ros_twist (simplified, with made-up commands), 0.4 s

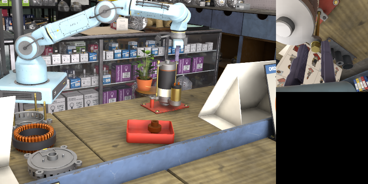R 754 -51 228, 0 0 -100, 3 100 0, 24. Base. Camera 615 -1600 527, -2 96 -29, 100 3 3

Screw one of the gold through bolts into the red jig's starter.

twist: {linear: {x: -0.018, y: -0.007, z: -0.002}, angular: {x: 0.00, y: 0.01, z: 2.01}}
gripper: {position: 0.024}
cmd_vel: {linear: {x: 0.000, y: 0.000}, angular: {z: 0.000}}
